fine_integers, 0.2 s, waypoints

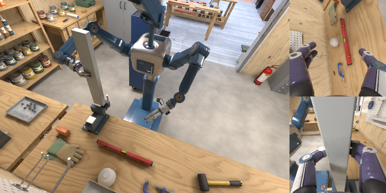R 560 -257 483, 2 99 -17, 100 -2 0, 32, tips 0 -24 145, 12 25 146, -12 25 146. L 639 210 311, 55 -57 -61, -63 18 -75, 109, tips 0 64 145, 12 -62 146, -12 -62 146. Camera 1133 288 1098, -63 -17 -75, -34 94 7
56026,-25717,48251,-13461,-13251,-11382,3155,0,-2398,14492,1152,2463,14646,-1151,2472,14642,63923,21045,31080,-13928,22615,-12862,10868,0,6370,14505,1152,-6211,14626,-1152,-6204,14632

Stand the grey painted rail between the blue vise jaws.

55674,-25957,48324,-13410,-13210,-11311,1664,0,506,13154,1151,-11,13748,-1151,-1,13772,63810,21153,31141,-13925,22595,-12877,10882,0,6360,14511,1151,-6293,14688,-1151,-6285,14693
